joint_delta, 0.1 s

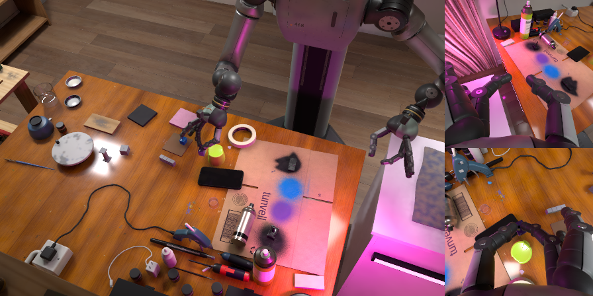R joints 18 15 -12 119 -20 -99 141, 612 -241 149, 62 -22 -76, -34 -94 0, 4, tips 0 -11 145, 23 77 145, 0 10 146, -23 77 145. L joints -13 50 31 135 -64 -17 168, 515 318 220, 79 -37 -50, -43 -90 -1, 24, tips 0 22 145, 23 -103 129, 0 -20 147, -23 -97 134. Torso joints 663. Camera 1323 185 1217, -54 -27 -80, -38 92 -5

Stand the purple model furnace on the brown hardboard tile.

R477529543515523490501496t500507496i500500500m500488494r500500500 L500500500500500500500501t500500500i500500500m500500500r500496497
